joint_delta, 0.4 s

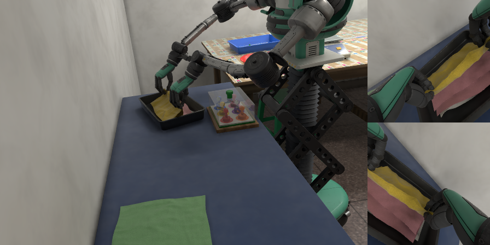R joints 70 53 -93 86 61 -31 27, 569 -224 71, 3 5 -100, 94 35 5, 1, tips 16 41 122, 21 56 124, 4 57 124, -12 54 121, -27 56 109. L joints 51 15 -73 86 14 -78 77, 517 -30 73, 3 -4 -100, -99 -13 -2, 1, tips 15 -38 123, 21 -52 125, 4 -55 124, -13 -49 122, -28 -51 109. Torso joints 321. Base. Camera 583 1237 608, -5 -90 -44, -99 11 -11

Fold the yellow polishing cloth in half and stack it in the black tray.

R475514499515465518524499t500503499i500498500m500500500r500501500l500500500 L479499488505477504519499t501494498i500504498m500500500r500500500l500500500 B500500500
